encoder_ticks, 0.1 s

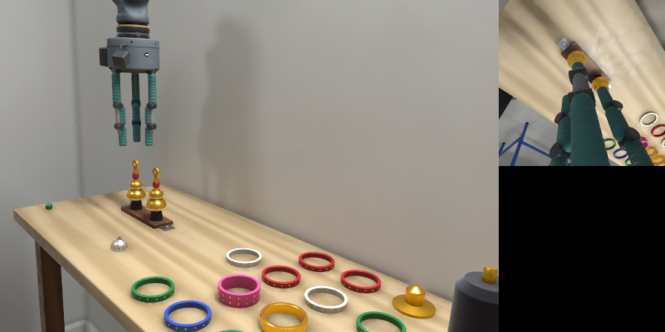R joints 34 -33 29 115 -11 42 -102, 528 -96 162, 1 0 -100, 100 0 1, 44. Torso joints 811. Base. Camera 98 -905 309, 67 71 -22, 74 -68 4
2440,1668,2373,3354,1923,2525,892,44,811,0,0,2048

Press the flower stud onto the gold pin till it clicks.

2434,1677,2332,3329,1901,2606,866,44,811,0,0,2048
